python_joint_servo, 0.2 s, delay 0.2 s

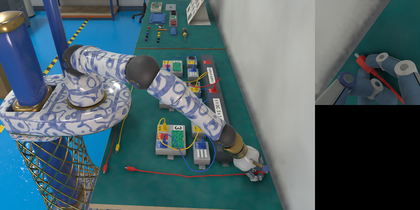R joints 41 72 29 72 -4 8 139, 725 -214 15, 62 7 -78, -78 -9 -63, 18, tips 0 29 102, 11 -1 144, -11 0 144. Torso joints 588. Base. Camera 400 -826 780, -5 79 -61, 100 5 -2
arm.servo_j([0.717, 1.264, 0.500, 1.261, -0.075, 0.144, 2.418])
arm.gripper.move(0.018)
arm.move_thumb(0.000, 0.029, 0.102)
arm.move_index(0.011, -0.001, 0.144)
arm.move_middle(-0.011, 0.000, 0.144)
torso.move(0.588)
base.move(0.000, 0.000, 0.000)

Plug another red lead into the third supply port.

arm.servo_j([0.717, 1.255, 0.499, 1.266, -0.073, 0.146, 2.419])
arm.gripper.move(0.003)
arm.move_thumb(0.000, 0.028, 0.101)
arm.move_index(-0.005, -0.003, 0.135)
arm.move_middle(0.005, -0.003, 0.135)
